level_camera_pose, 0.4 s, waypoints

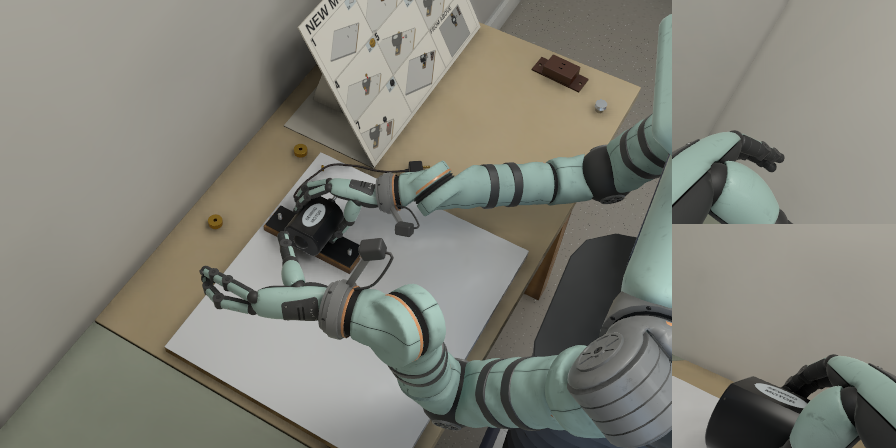R -34 1267 906, -65 72 -25, -74 -50 45, 61, tips 12 0 105, 17 73 105, 3 74 105. L -103 920 606, -52 17 84, 85 1 53, 81, tips 13 10 103, 18 -89 104, 3 -89 105. Base. Camera 1336, 0 82 58, 100 0 0
R492817476435572475426450545061t500500500i500500500m500500500 L474730402448517584585501553081t500500500i500500500m500500500 B500500500

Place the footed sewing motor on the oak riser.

R492817476435572475426450545046t504537496i500479498m500490499 L475730402448516584585502553081
